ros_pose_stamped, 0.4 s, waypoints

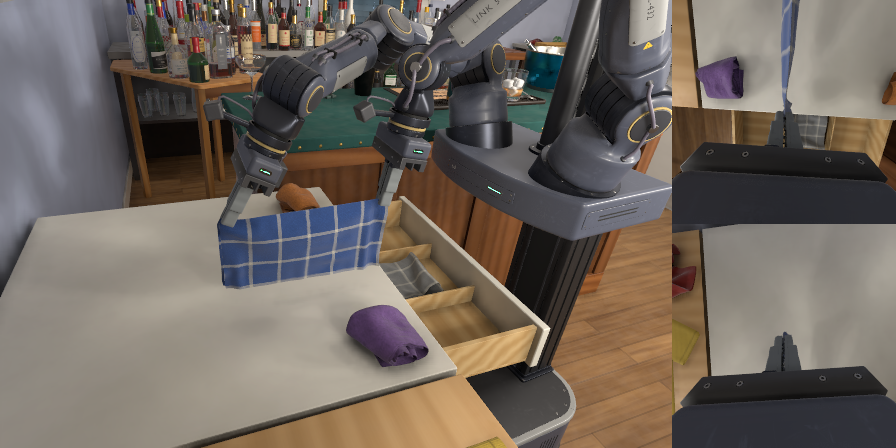R 732 67 967, 47 -4 -88, -9 -100 0, 2. L 465 87 967, 21 -2 -98, -9 -100 0, 2. Base. Camera 837 680 1301, -37 -79 -49, -91 41 4
right_pose: {position: {x: 0.7323, y: 0.0668, z: 0.9669}, orientation: {x: 0.969, y: -0.043, z: 0.241, w: 0.010}}
right_gripper: {position: 0.0018}
left_pose: {position: {x: 0.4648, y: 0.0872, z: 0.9674}, orientation: {x: 0.994, y: -0.043, z: 0.104, w: 0.005}}
left_gripper: {position: 0.0018}
base: {forward: 0.0000, left: 0.0000, turn_left: 0.000}

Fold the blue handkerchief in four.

right_pose: {position: {x: 0.7324, y: 0.0665, z: 0.9669}, orientation: {x: 0.969, y: -0.043, z: 0.241, w: 0.010}}
right_gripper: {position: 0.0000}
left_pose: {position: {x: 0.4649, y: 0.0872, z: 0.9674}, orientation: {x: 0.994, y: -0.043, z: 0.104, w: 0.005}}
left_gripper: {position: 0.0003}
base: {forward: -0.0002, left: 0.0000, turn_left: 0.000}
